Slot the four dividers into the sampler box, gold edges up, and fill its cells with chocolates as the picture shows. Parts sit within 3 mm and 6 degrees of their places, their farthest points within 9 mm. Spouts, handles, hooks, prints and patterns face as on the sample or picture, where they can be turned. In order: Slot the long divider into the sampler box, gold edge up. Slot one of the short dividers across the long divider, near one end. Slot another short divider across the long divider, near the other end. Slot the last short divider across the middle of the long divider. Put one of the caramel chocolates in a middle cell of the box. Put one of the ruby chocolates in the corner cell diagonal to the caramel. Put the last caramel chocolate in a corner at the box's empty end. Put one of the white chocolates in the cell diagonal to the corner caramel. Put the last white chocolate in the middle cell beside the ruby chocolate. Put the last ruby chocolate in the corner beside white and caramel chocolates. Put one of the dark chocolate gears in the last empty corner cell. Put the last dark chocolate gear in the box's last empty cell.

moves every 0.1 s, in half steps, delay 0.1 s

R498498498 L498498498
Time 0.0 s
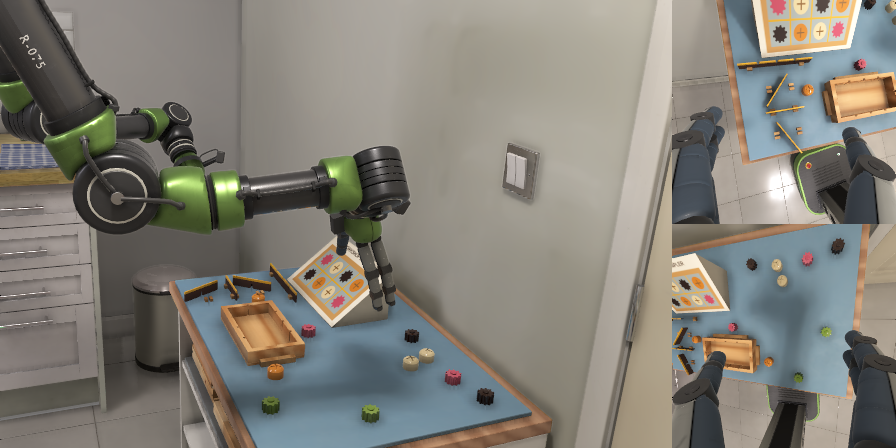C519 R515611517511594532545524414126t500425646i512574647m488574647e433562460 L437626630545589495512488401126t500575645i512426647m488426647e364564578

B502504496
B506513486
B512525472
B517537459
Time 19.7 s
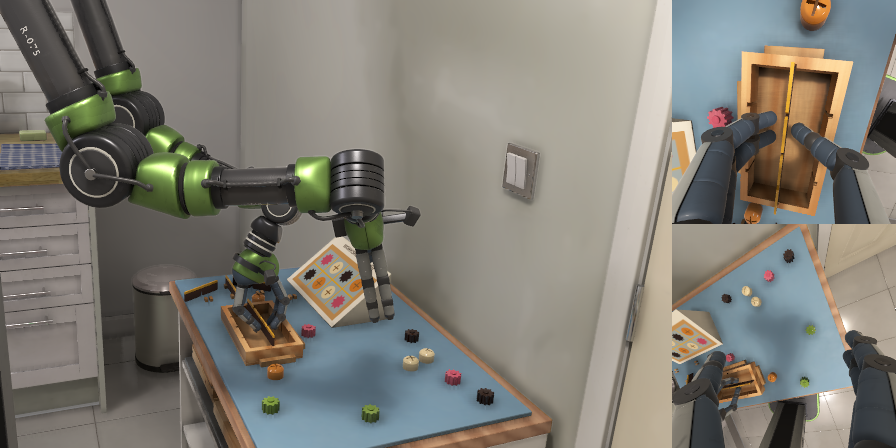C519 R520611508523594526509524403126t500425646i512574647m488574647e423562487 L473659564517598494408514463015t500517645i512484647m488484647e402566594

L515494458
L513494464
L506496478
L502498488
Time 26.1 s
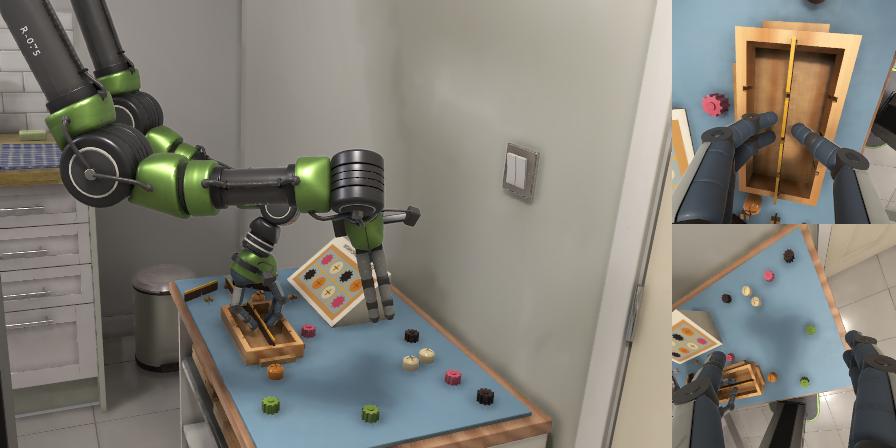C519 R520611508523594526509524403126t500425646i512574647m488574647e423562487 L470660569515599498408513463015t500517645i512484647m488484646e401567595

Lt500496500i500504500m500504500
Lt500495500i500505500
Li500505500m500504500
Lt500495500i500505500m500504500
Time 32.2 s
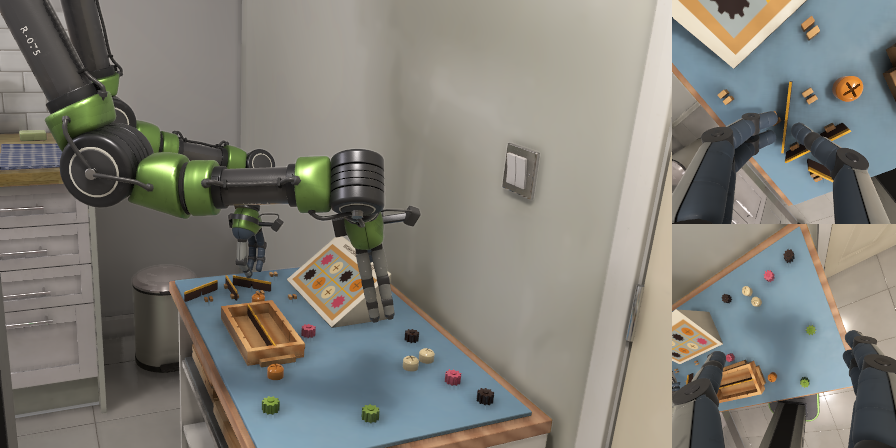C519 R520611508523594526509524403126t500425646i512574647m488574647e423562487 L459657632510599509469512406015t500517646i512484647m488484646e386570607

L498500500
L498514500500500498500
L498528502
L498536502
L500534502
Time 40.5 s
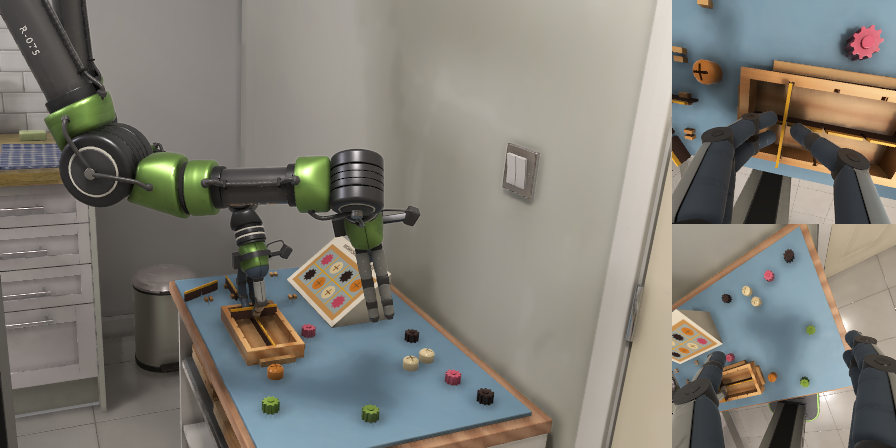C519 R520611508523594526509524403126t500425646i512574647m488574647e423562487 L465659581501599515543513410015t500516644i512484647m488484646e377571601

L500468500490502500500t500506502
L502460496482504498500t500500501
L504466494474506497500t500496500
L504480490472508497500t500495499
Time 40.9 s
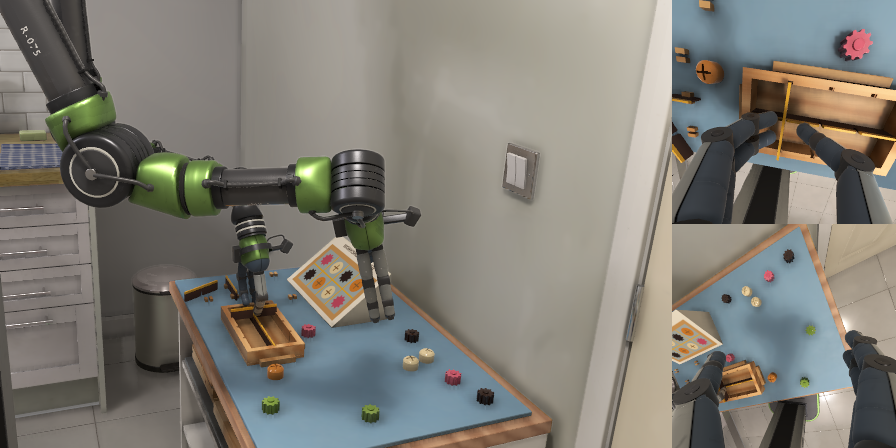C519 R520611508523594526509524403126t500425646i512574647m488574647e423562487 L465655581501599510542509410021t500523646i512484647m488484646e375571601

L506494490474506499500t500496499
L504504490480506500500
L504508492
L502512496494502500500
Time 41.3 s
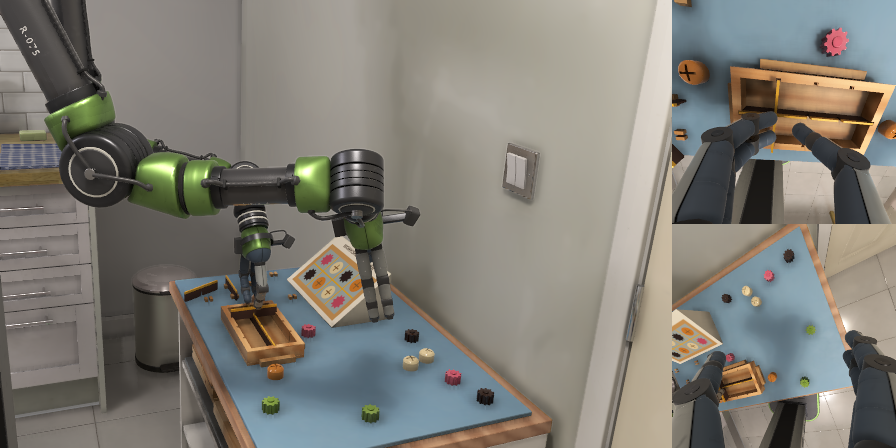C519 R520611508523594526509524403126t500425646i512574647m488574647e423562487 L466653579502600496539495408016t500518645i512484647m488484646e376571601

L500514498
L498514500
L496512500
Lm500499501
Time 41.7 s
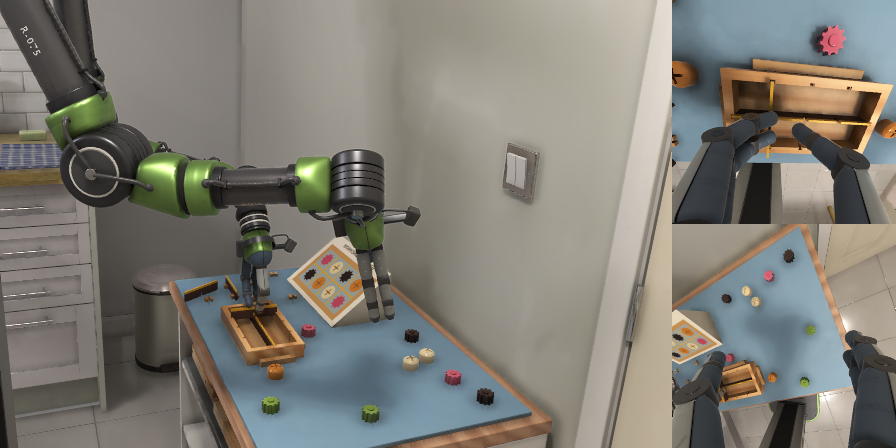C519 R520611508523594526509524403126t500425646i512574647m488574647e423562487 L467655579502600493538493408015t500517645i512485646m488485646e378571601

hold
Li500498501
hold
hold
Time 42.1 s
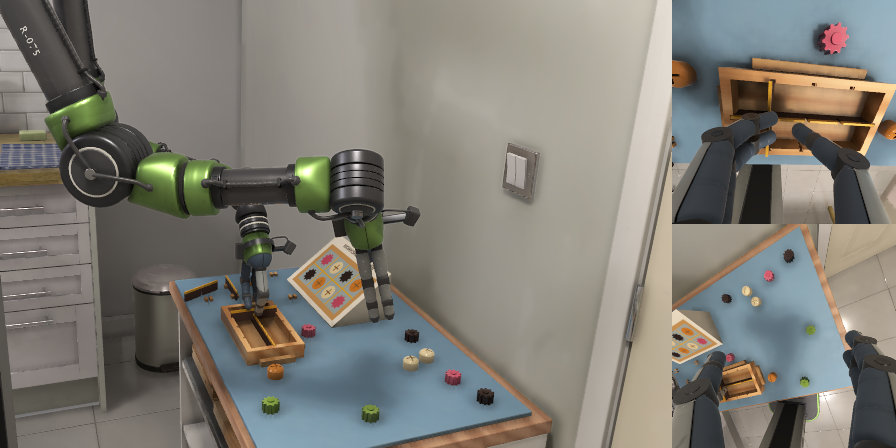C519 R520611508523594526509524403126t500425646i512574647m488574647e423562487 L467656579502600493538493408016t500517645i512485646m488484646e378571601

L498510500
L498518500
L496524502
L496524502i500498501m500498501
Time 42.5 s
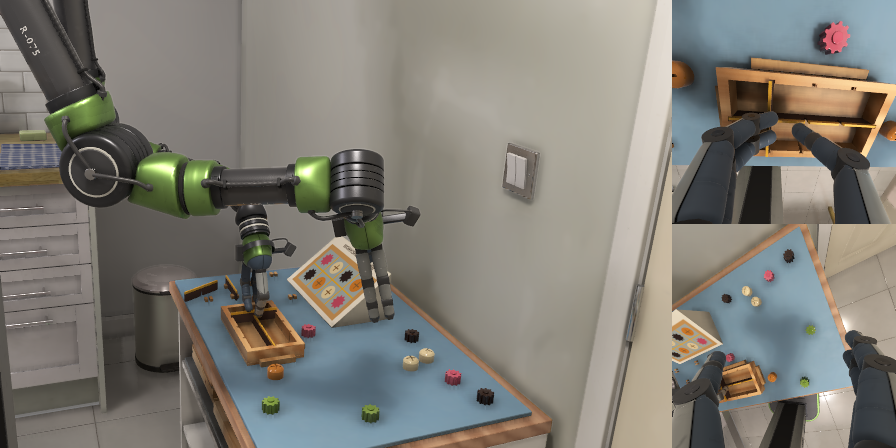C519 R520611508523594526509524403126t500425646i512574647m488574647e423562487 L467657578502600493538493408015t500517645i512485646m488485646e378571601

L498518502i500497501
hold
hold
Li500495501m500496501
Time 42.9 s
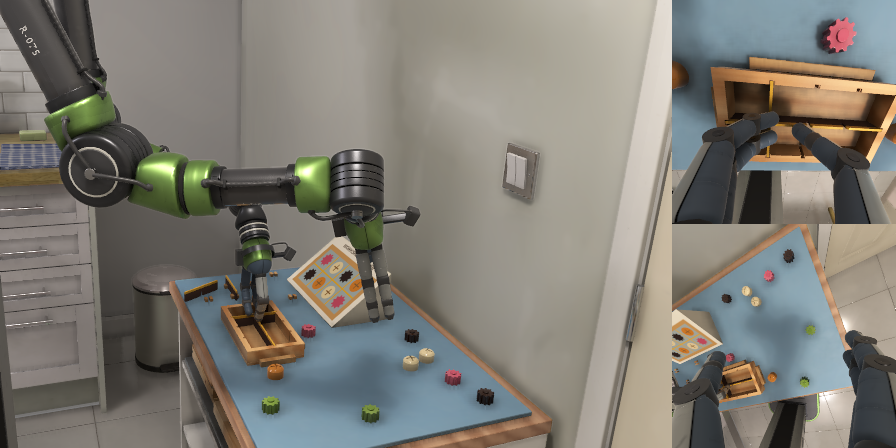C519 R520611508523594526509524403126t500425646i512574647m488574647e423562487 L467659578502600493538493408014t500517645i512486646m488486646e379571601

hold
Li500495502
L496500502500502500500i500495502m500495502
L496490504500506498500
L494484510498516496500i500494502
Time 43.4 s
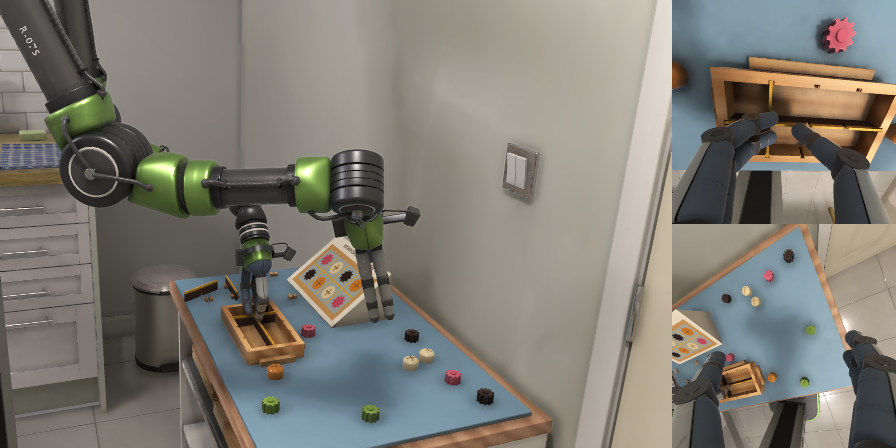C519 R520611508523594526509524403126t500425646i512574647m488574647e423562487 L467659578502600493537493407015t500517645i512485646m488485646e379571601

L492484516498528494500i500495502
L490486524498538492500i500499500m500499500
L485488532498546490500i500503499m500502499
L481490540498548490500
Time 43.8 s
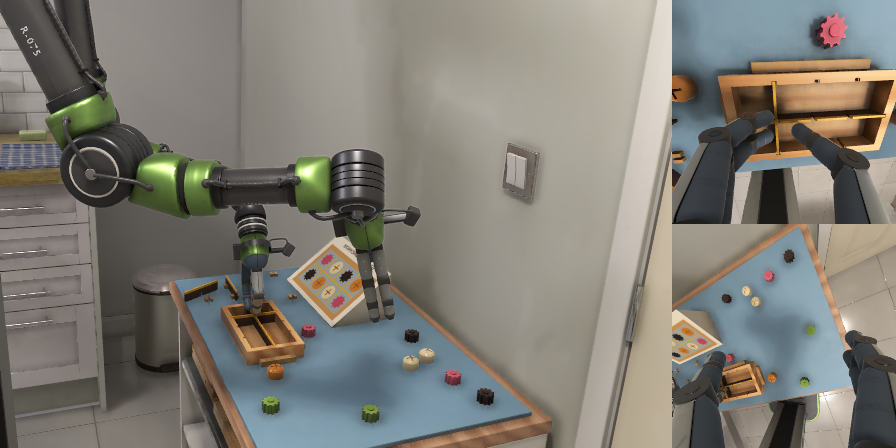C519 R520611508523594526509524403126t500425646i512574647m488574647e423562487 L466657581504600492523491403019t500517645i512481648m488482647e379571601

L479492548498550490500
L477494554500550490500m500501500
L475494558500550490500i500501500m500501500
L473496561500550490500
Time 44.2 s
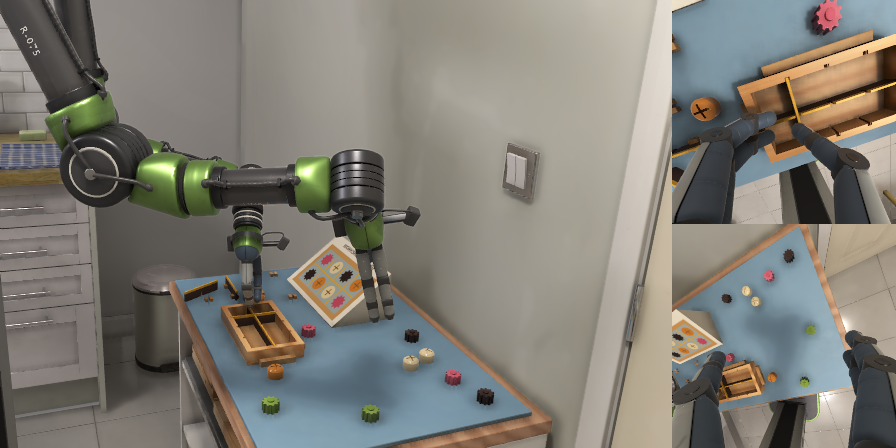C519 R520611508523594526509524403126t500425646i512574647m488574647e423562487 L463656588508599490495490401017t500517645i512483647m488483647e379571602

L473496565500550490500
L471498567502550488500
L471498567502548488500
L469500569502548488500
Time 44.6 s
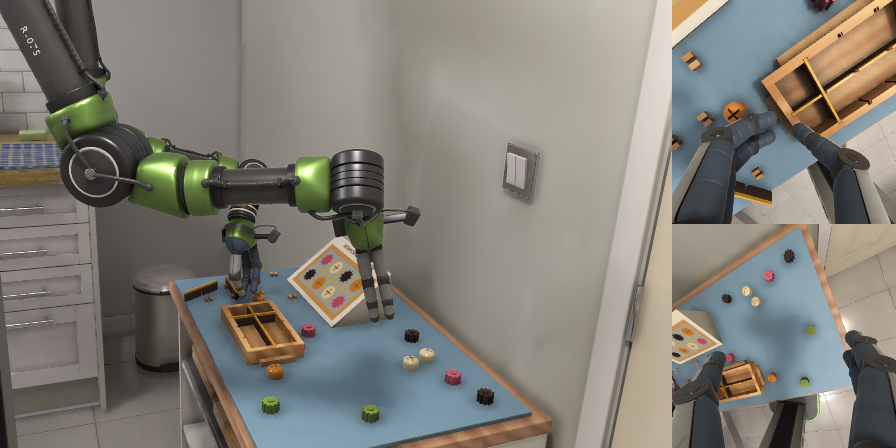C519 R520611508523594526509524403126t500425646i512574647m488574647e423562487 L458655599511599487467492406016t500517645i512484647m488484647e380571603

L469500569502548488500
L471502567504550488500
L471504565504550488500
L473504561506550488500
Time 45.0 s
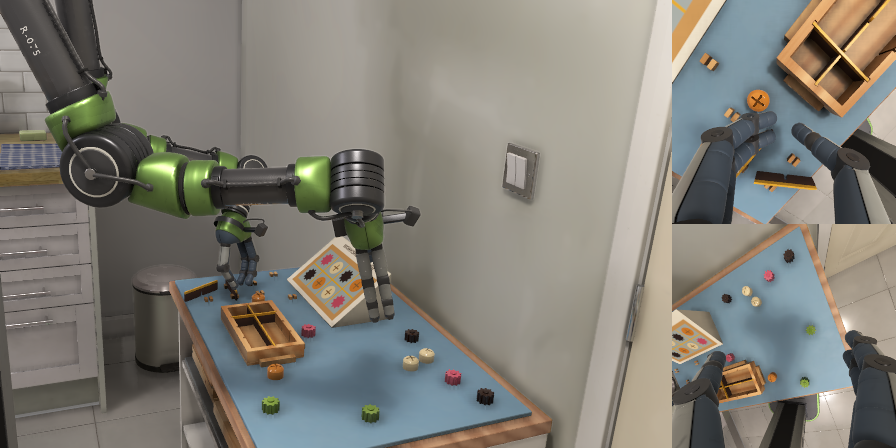C519 R520611508523594526509524403126t500425646i512574647m488574647e423562487 L454656610515598485443496418016t500517645i512484647m488484647e380571604

L473504559506548488500
L475504554506548488500
L477504548504546488500
L481506540504544488500
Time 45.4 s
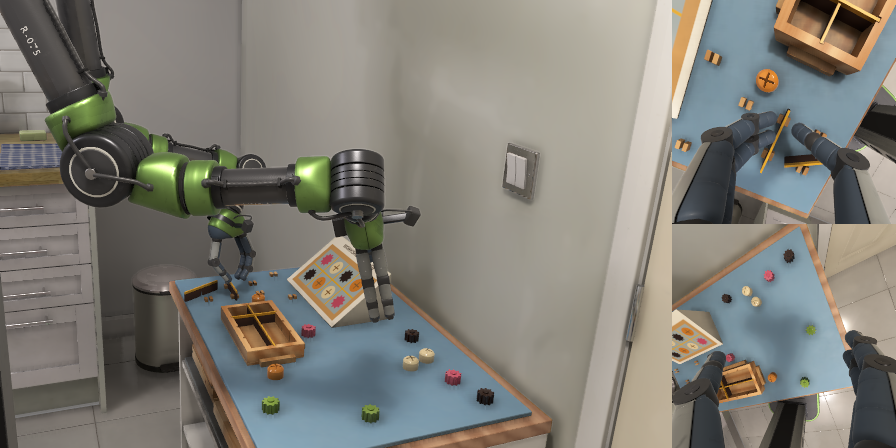C519 R520611508523594526509524403126t500425646i512574647m488574647e423562487 L450656619517597484423503436016t500517645i512484647m488484647e381571605

L485506532504538488500
L490504522504532490500
L492504516504526492500
L494502510504518494500
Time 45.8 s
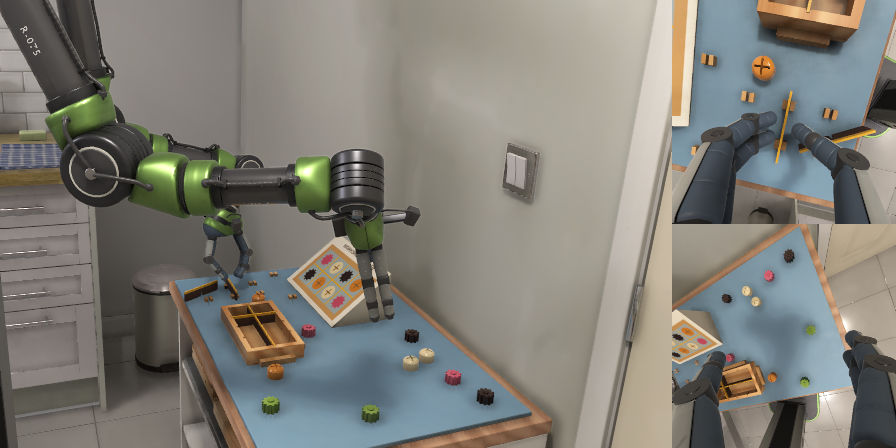C519 R520611508523594526509524403126t500425646i512574647m488574647e423562487 L448657624520596482412509454016t500517645i512484647m488484647e381571605

hold
L498500502
hold
hold
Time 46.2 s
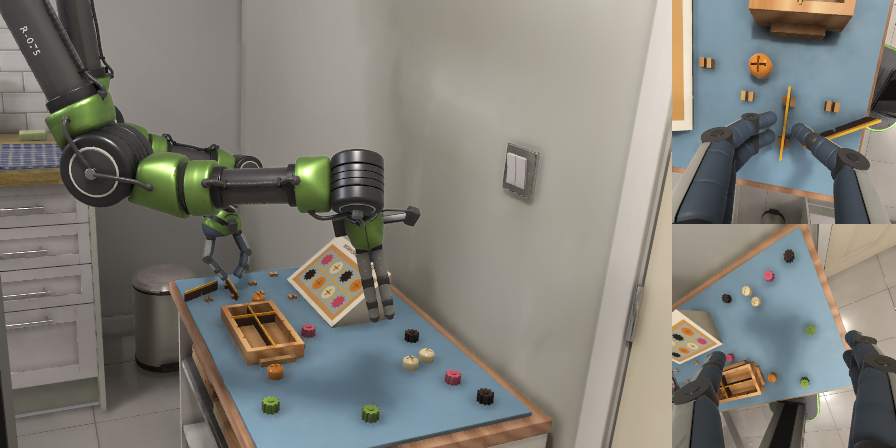C519 R520611508523594526509524403126t500425646i512574647m488574647e423562487 L447658625520596482409512459016t500517645i512484647m488484647e380571605

hold
hold
L500498498
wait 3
L498514500
L498530502
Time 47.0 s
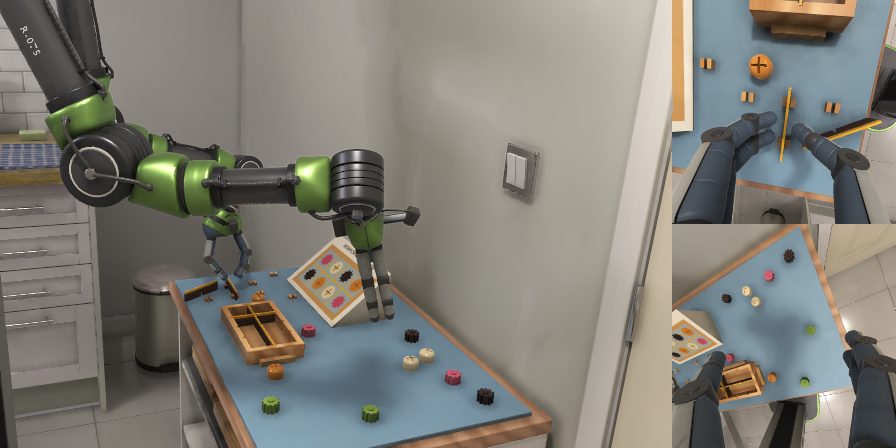C519 R520611508523594526509524403126t500425646i512574647m488574647e423562487 L448658625520596482409512459016t500517645i512484647m488484647e381571605

L498538502
L498536502
L498524500
hold
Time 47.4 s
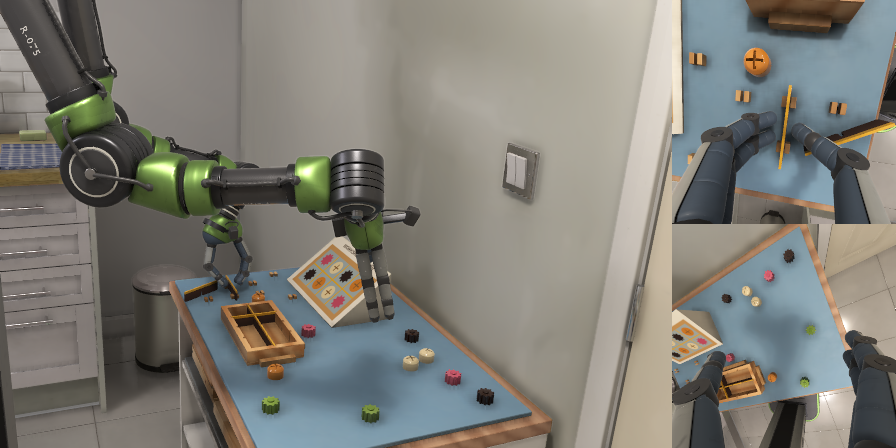C519 R520611508523594526509524403126t500425646i512574647m488574647e423562487 L448663625520596482409512459016t500517645i512484647m488484647e383570606

hold
Lt500496500i500505500m500504500
L498500500m500505500
Lt500495500i500506500m500505500
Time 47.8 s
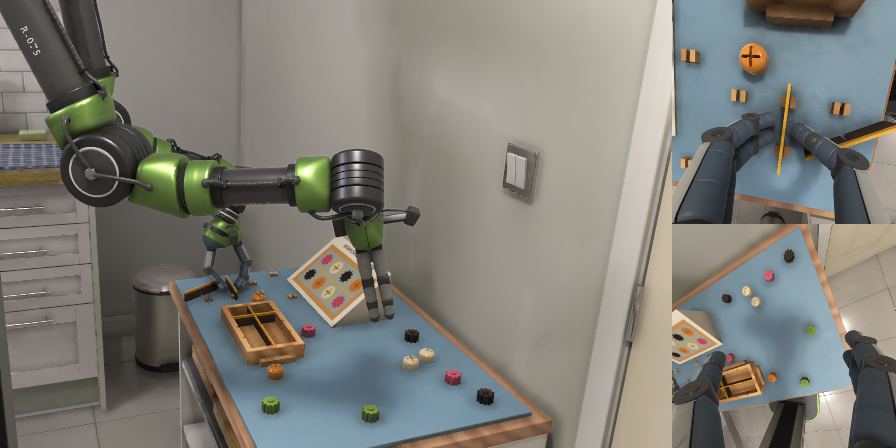C519 R520611508523594526509524403126t500425646i512574647m488574647e423562487 L448664625520596482409512459014t500516645i512485647m488485647e383570606

Lt500495500i500506500m500505500
Lt500495500i500506500m500505500
L498498500t500495500i500506500m500506500
Lt500499500i500502500m500503500
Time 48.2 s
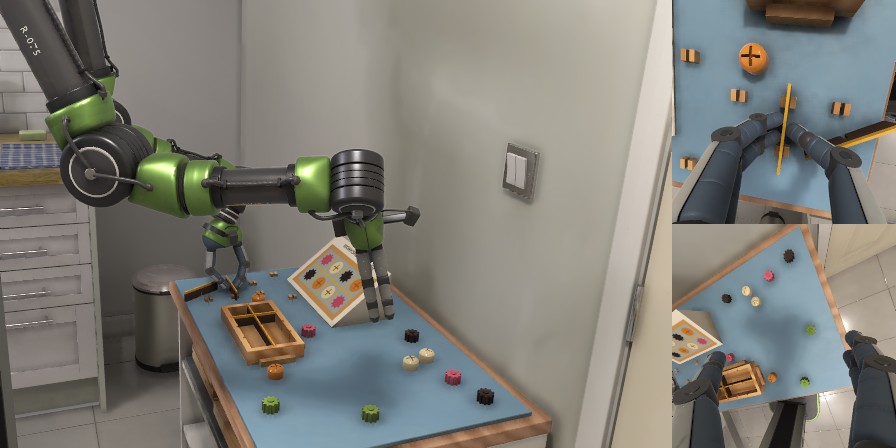C519 R520611508523594526509524403126t500425646i512574647m488574647e423562487 L448665625520596482409512459002t500510645i512492647m488491647e383570606

Lt500490495i500509496m500508496
Lt500480488i500516491m500515491
Lt500473483i500522487m500521488
Lt500475484m500520489
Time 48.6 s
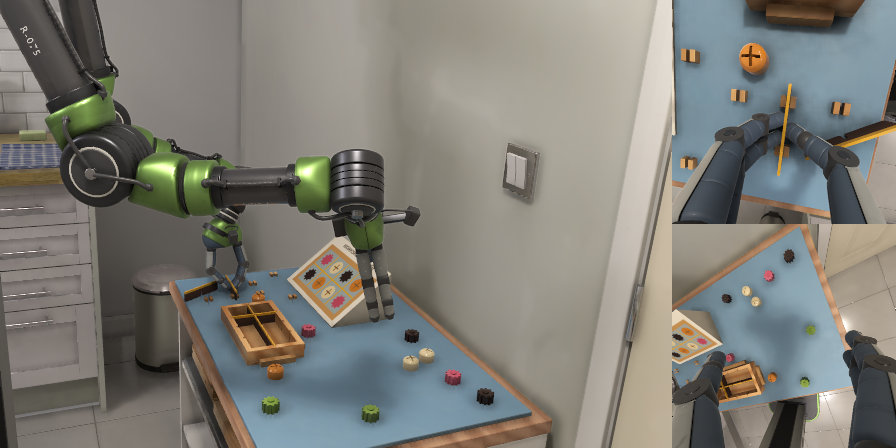C519 R520611508523594526509524403126t500425646i512574647m488574647e423562487 L448664625520596482409512459000t500508645i512494647m488493646e383570606

Li500522488
hold
L498490498502498500500m500521489
L498474496502496500500
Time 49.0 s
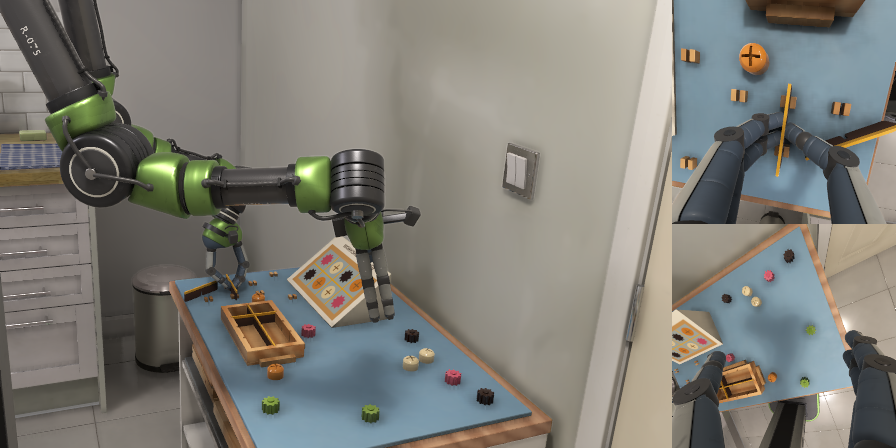C519 R520611508523594526509524403126t500425646i512574647m488574647e423562487 L448665625520596482409512459000t500507644i512494647m488493646e383570606

L500464490504486500500
L504462482506474500500
L509466470508462498500
L513470458508454496500
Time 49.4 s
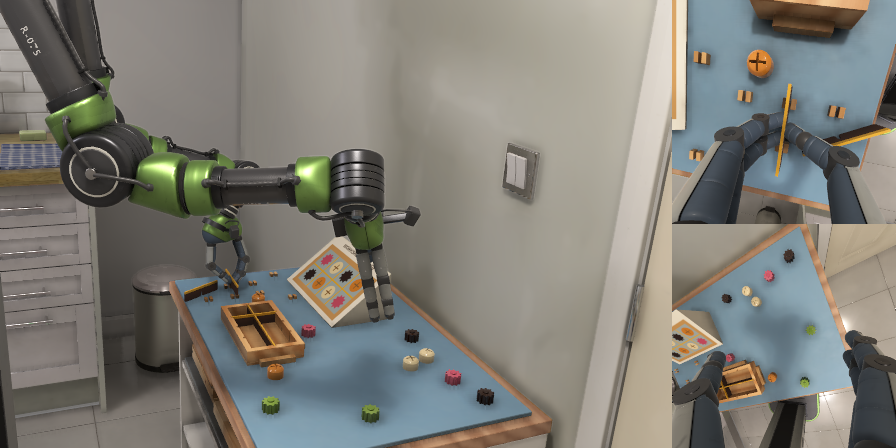C519 R520611508523594526509524403126t500425646i512574647m488574647e423562487 L448660624521597485412512454000t500507644i512494647m488493646e380571604

L515472446506450494500
L519474436502450492500
L523476428498450492500
L528480423494450492500
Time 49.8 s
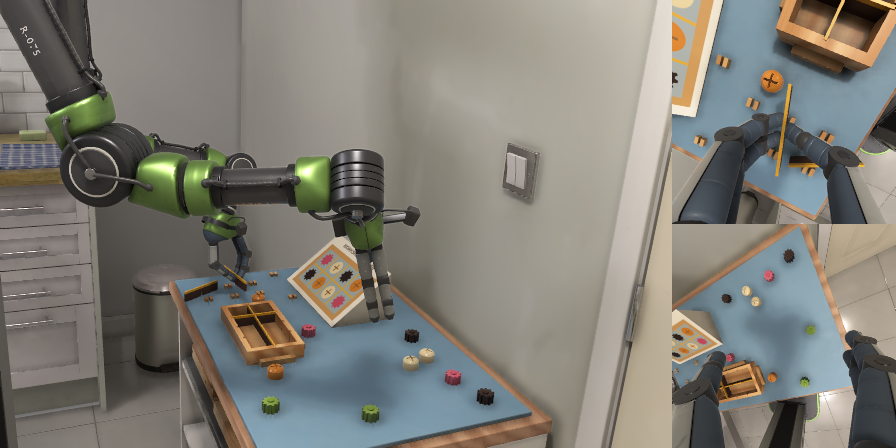C519 R520611508523594526509524403126t500425646i512574647m488574647e423562487 L451656617526596496427517433000t500507644i512494647m488493646e373571601

L530484415490448492500t500476486i500523487
L532486411486448494500
L532488407484450496500
L534490405484450498500
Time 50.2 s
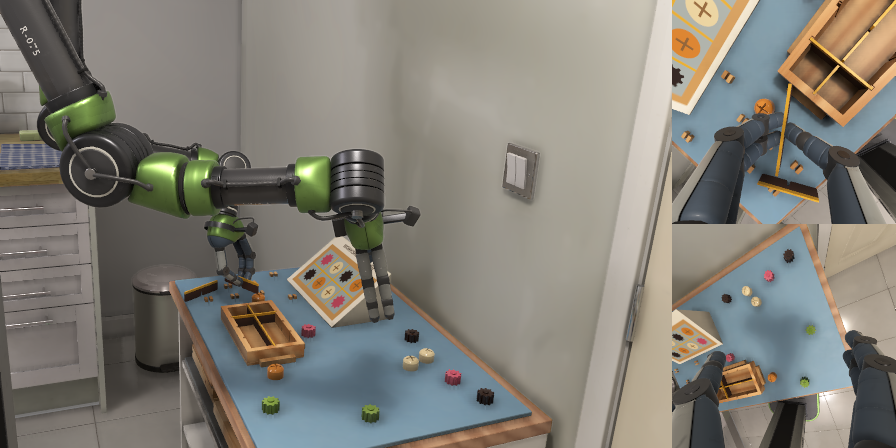C519 R520611508523594526509524403126t500425646i512574647m488574647e423562487 L457653602530595501453516413000t500507644i512494646m488493646e367571600

L536492403484450498500
L536494403484450500500
L536496405488450502500
L536498409492448504500
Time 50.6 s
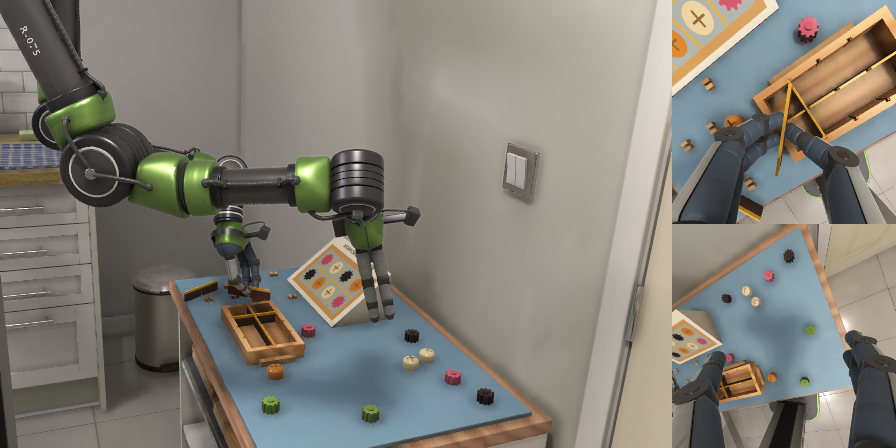C519 R520611508523594526509524403126t500425646i512574647m488574647e423562487 L462652589531595502475510404000t500507644i512494646m488493646e367571601

L534500413496448504500
L532502417500448504500
L528502425504450502500
L523502432506450500500
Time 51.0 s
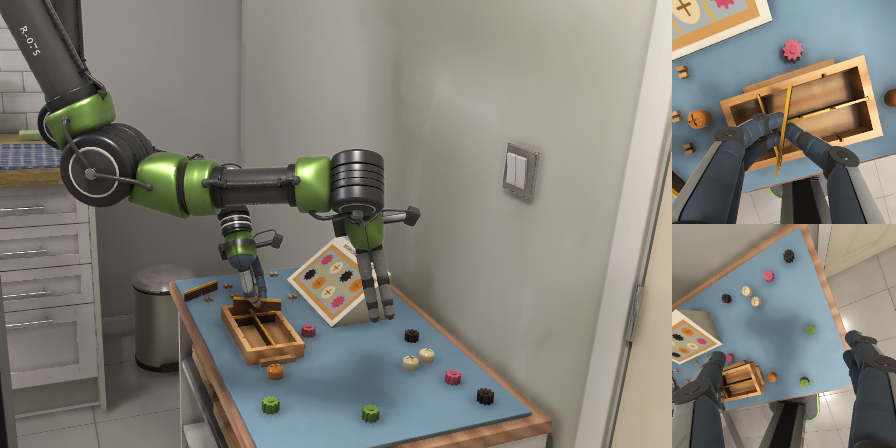C519 R520611508523594526509524403126t500425646i512574647m488574647e423562487 L468652575527596508503507400000t500507644i512494646m488493646e371571602

L517504444508454500500
L515502456508460498500
L509504468508466498500
L506502476508474496500
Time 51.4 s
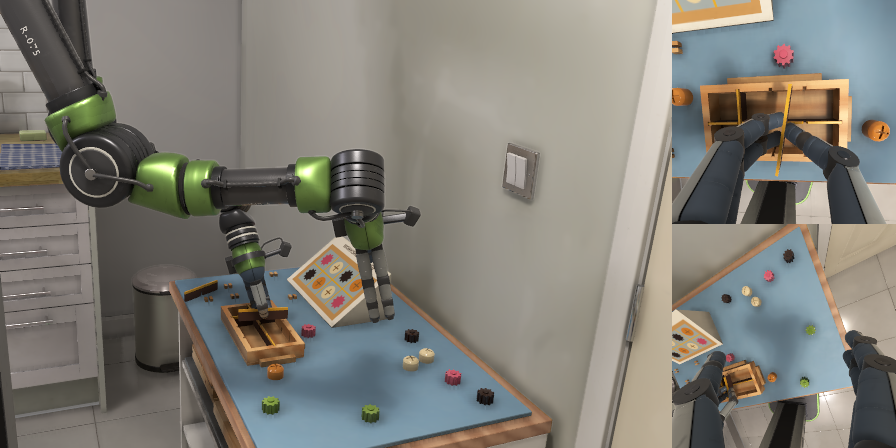C519 R520611508523594526509524403126t500425646i512574647m488574647e423562487 L471653565523596519529512405000t500507644i512494646m488493646e376571600

L502502486506482496500
L500500492502490498500
hold
hold
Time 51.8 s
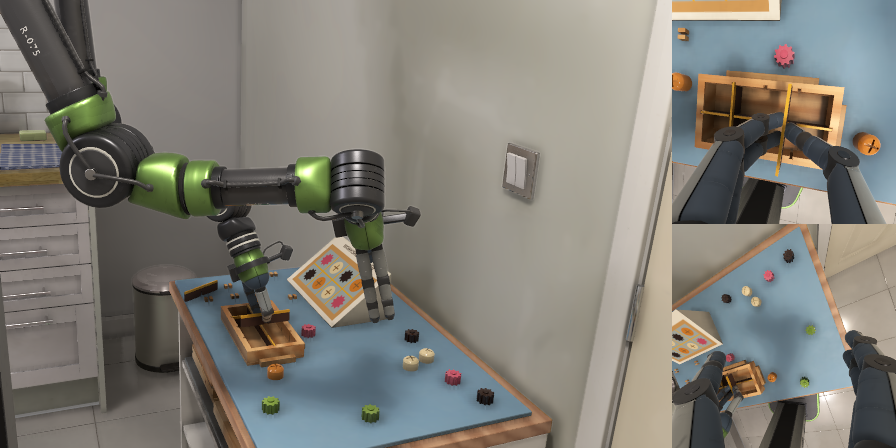C519 R520611508523594526509524403126t500425646i512574647m488574647e423562487 L473653562522594525540515410000t500507644i512494646m488493646e379571599

hold
hold
L504504494500498498500
L506508488500496498500
L506512486
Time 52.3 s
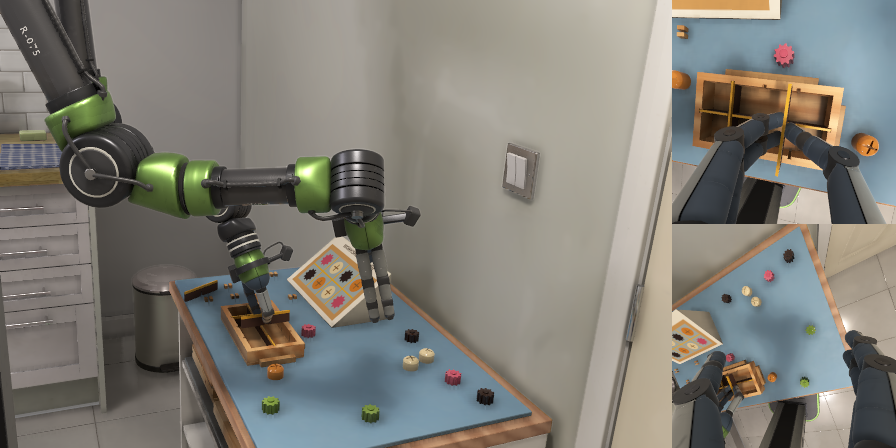C519 R520611508523594526509524403126t500425646i512574647m488574647e423562487 L473654562522594525541514410000t500507644i512494646m488493646e379571599

L504514490498496498500
hold
Lt500477487i500524486
L498500500500500500500
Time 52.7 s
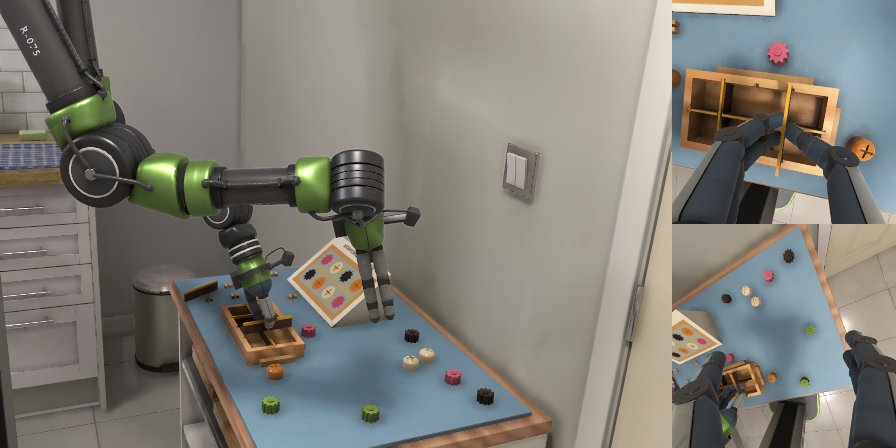C519 R520611508523594526509524403126t500425646i512574647m488574647e423562487 L474656560522594525543513411000t500507644i512494646m488493646e381571598

L498500500
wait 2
L498504500
L498508500
L498512500
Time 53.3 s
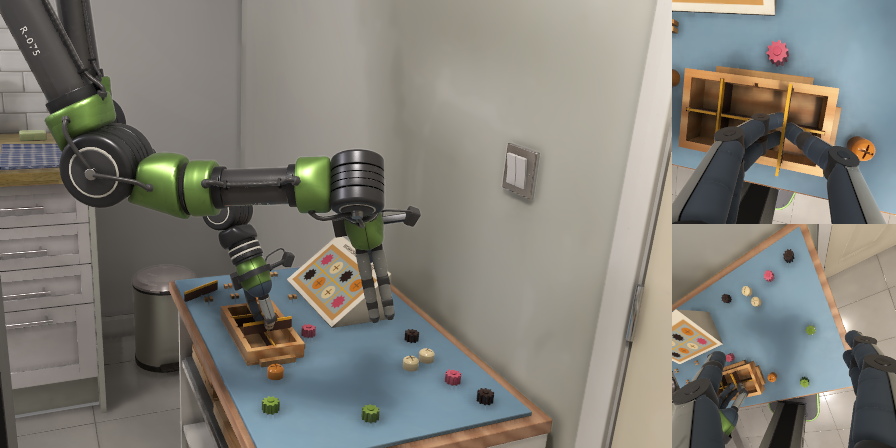C519 R520611508523594526509524403126t500425646i512574647m488574647e423562487 L474656560522594525543514411000t500507644i512494646m488493646e381571598

L498512500
L496510500
L494508500
L496506500498502502500
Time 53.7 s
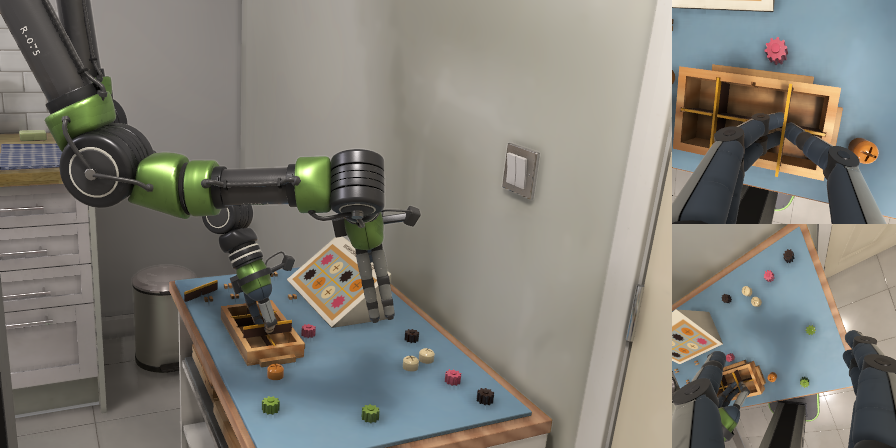C519 R520611508523594526509524403126t500425646i512574647m488574647e423562487 L474658560522594525543514411000t500507644i512494646m488493646e382570597

L498506500498502504500
L500506502496500508500
hold
L500504502498500506500
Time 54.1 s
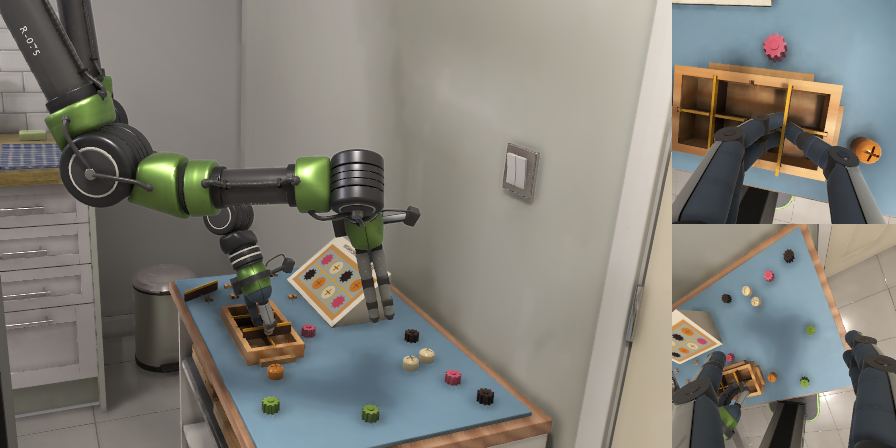C519 R520611508523594526509524403126t500425646i512574647m488574647e423562487 L474659560520595524542513410000t500507644i512494646m488493646e383570597

hold
hold
hold
L498502502t500483491i500519490m500516492
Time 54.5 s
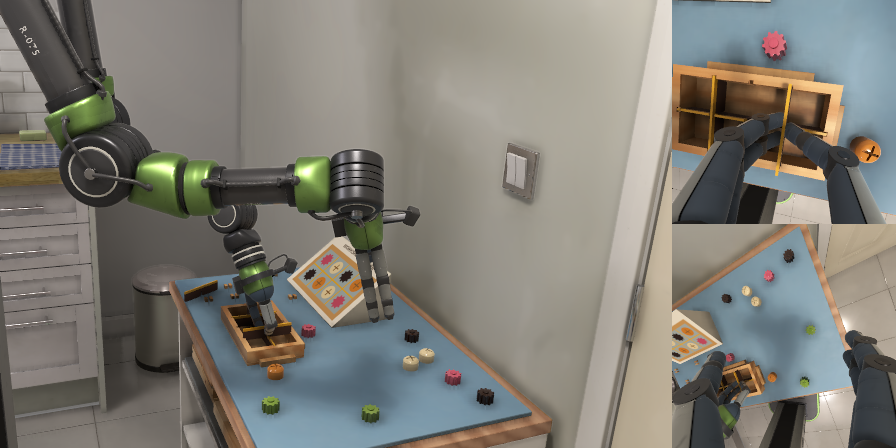C519 R520611508523594526509524403126t500425646i512574647m488574647e423562487 L474659560518596523542514410000t500507644i512494646m488493646e384570597

L498498502t500494497i500507497m500506497
L498486502498500502500t500501500i500499500m500499500
L498472500494500504500t500502500i500498500m500498500
L500462500486502508500t500503500i500497500m500497500
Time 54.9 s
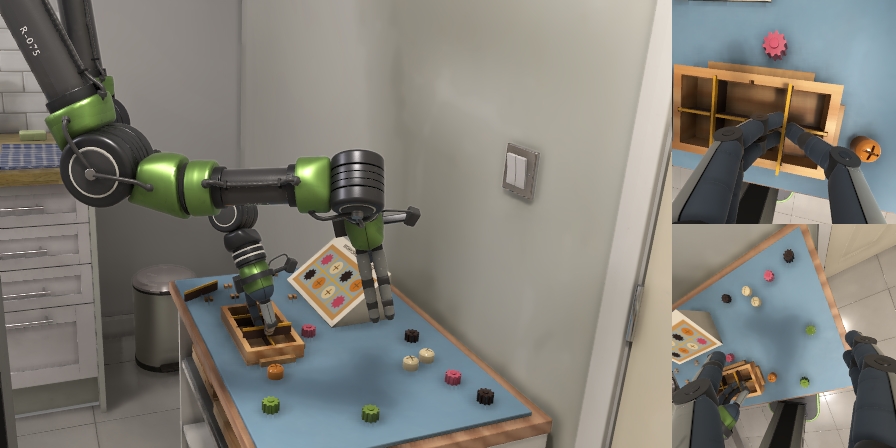C519 R520611508523594526509524403126t500425646i512574647m488574647e423562487 L474658560517596522542513410000t500509644i512492647m488492646e384570597

L502460498478504512500t500503500i500497500m500496500
L502470496472504515500t500506501i500493500m500494500
L506480492468504517500
L508490490470504515500
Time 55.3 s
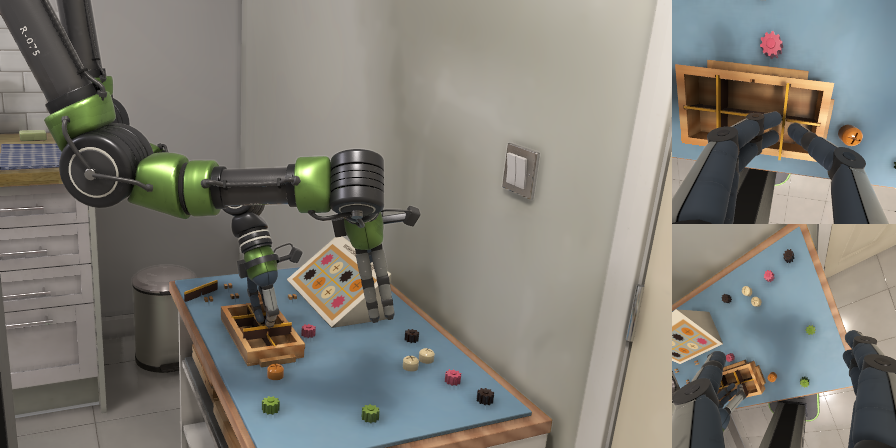C519 R520611508523594526509524403126t500425646i512574647m488574647e423562487 L474653559511599511539505408010t500514645i512487647m488487646e383570598

L508496492474504513500t500502500
L506502494480504510500m500499500
L502506494486502508500t500501500
L500512496
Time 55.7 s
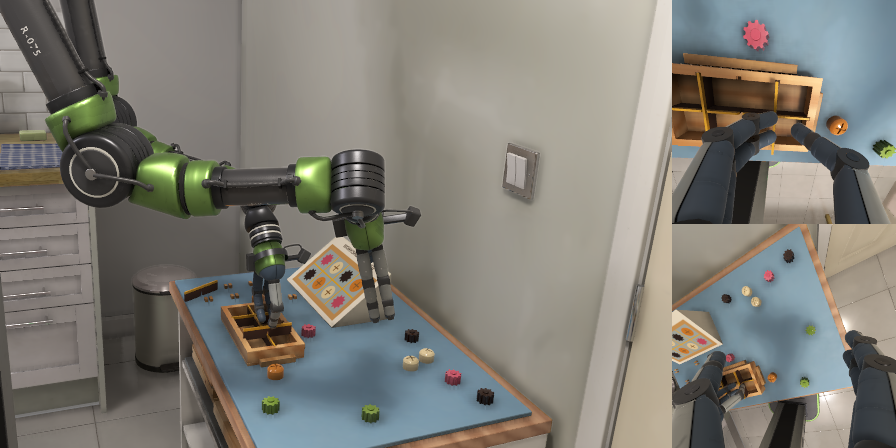C519 R520611508523594526509524403126t500425646i512574647m488574647e423562487 L475652557504600496538495407015t500517645i512484647m488484646e387570598

L498514498496500502500
L498518500
L498518502
Li500499500
